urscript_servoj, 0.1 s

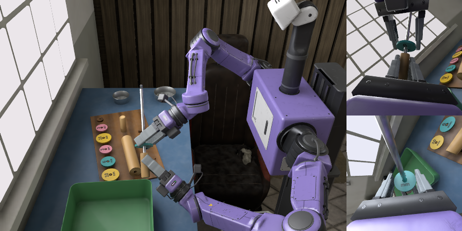R joints 125 1 75 91 47 75 126, 553 144 1048, 80 21 -57, -35 -61 -72, 56. L joints 100 73 54 121 -104 61 90, 544 189 1011, 71 -54 45, -1 -64 -77, 26. Torso joints 643. Base. Camera 525 987 1734, -6 -82 -57, -100 7 0
servoj([2.1808, 0.0227, 1.3124, 1.5864, 0.8245, 1.3121, 2.1964]) # right
rq_move(104) # right
servoj([1.7521, 1.2703, 0.9343, 2.1195, -1.8133, 1.0665, 1.5634]) # left
rq_move(185) # left
set_torso([0.643])
set_base([0.000, 0.000, 0.0000])

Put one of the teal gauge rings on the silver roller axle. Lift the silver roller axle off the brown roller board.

servoj([2.1591, -0.0255, 1.3054, 1.5514, 0.8059, 1.3092, 2.2190]) # right
rq_move(131) # right
servoj([1.7517, 1.2695, 0.9352, 2.1202, -1.8135, 1.0692, 1.5622]) # left
rq_move(255) # left
